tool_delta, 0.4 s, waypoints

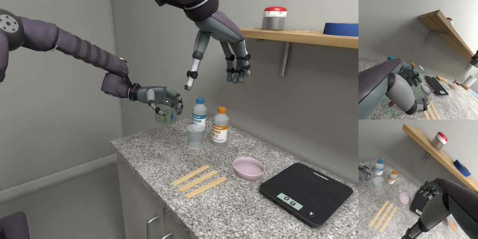R 76 135 512, 0 100 0, 80 0 60, 114, tips 15 -24 137, 21 109 141, 4 109 141, -13 110 136, -28 111 118. L -21 290 717, 57 35 -74, -81 13 -57, 40, tips 15 -13 138, 20 -69 139, 4 -67 140, -13 -76 136, -28 -92 121. Camera 456, 1 41 91, 100 -2 0

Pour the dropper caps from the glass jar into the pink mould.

R500500500500500500500 L536459593492472522485t502473496i499520495m500510496r501507498l500500500
